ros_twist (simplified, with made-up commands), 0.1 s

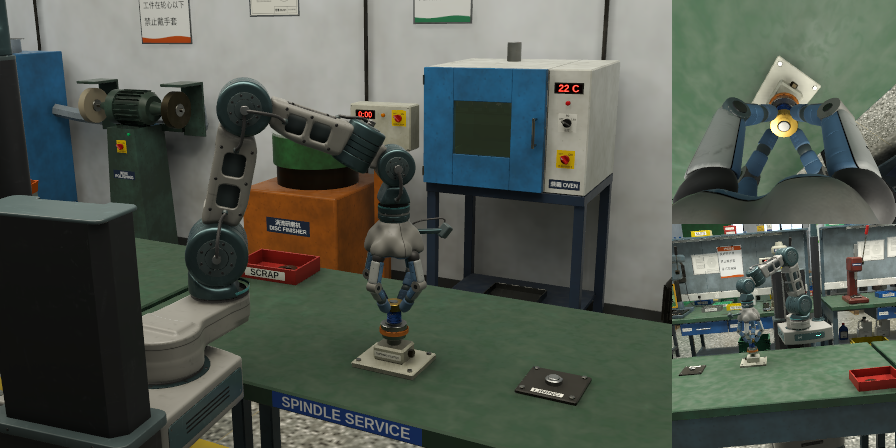R 381 -307 130, 0 0 -100, -94 35 0, 31, tips 0 -25 157, 25 0 158, 0 25 158, -25 0 157. Base. Camera -1013 -762 678, 89 37 -26, 37 -93 -2

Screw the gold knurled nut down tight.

twist: {linear: {x: 0.000, y: 0.000, z: 0.000}, angular: {x: 0.00, y: 0.00, z: 0.13}}
gripper: {position: 0.016}
thumb: {thumb_x: 0.000, thumb_y: -0.072, thumb_z: 0.037}
index: {index_x: 0.121, index_y: 0.000, index_z: 0.058}
middle: {middle_x: 0.000, middle_y: 0.105, middle_z: 0.055}
ring: {ring_x: -0.104, ring_y: 0.000, ring_z: 0.054}
cmd_vel: {linear: {x: 0.000, y: 0.000}, angular: {z: 0.00}}
